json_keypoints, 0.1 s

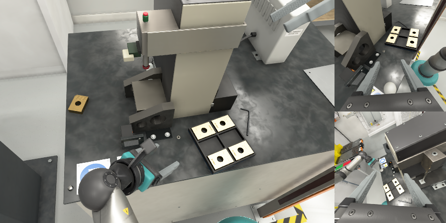R 397 110 370, 3 79 -62, 87 -32 -37, 80. L 283 359 72, 43 -62 -65, -82 -57 0, 60. Camera 55 441 623, 54 -18 -82, -22 -97 7
{"right": {"points": [394.0, 15.7, 443.9, 353.9, 126.4, 388.7, 440.9, 94.0, 351.3]}, "left": {"points": [231.1, 433.6, 149.7, 249.9, 335.8, 71.7, 316.0, 381.5, 71.7]}}

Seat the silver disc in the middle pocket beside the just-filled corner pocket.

{"right": {"points": [393.8, 15.8, 444.0, 353.8, 126.5, 388.7, 440.7, 94.0, 351.4]}, "left": {"points": [201.9, 466.1, 143.3, 231.2, 370.2, 66.0, 292.3, 422.5, 66.2]}}
